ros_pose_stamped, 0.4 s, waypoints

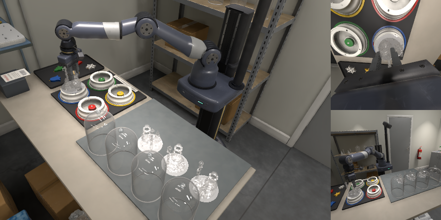R 621 -370 131, 0 0 -100, 93 38 0, 28. Base. Camera 1031 569 763, -58 -49 -65, -69 72 8
pose: {position: {x: 0.6206, y: -0.3696, z: 0.1308}, orientation: {x: 0.558, y: 0.830, z: -0.003, w: 0.000}}
gripper: {position: 0.0284}
base: {forward: 0.0000, left: 0.0000, turn_left: 0.000}

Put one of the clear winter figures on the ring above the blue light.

pose: {position: {x: 0.6205, y: -0.3700, z: 0.1236}, orientation: {x: 0.558, y: 0.830, z: -0.003, w: 0.001}}
gripper: {position: 0.0002}
base: {forward: 0.0002, left: -0.0001, turn_left: 0.000}
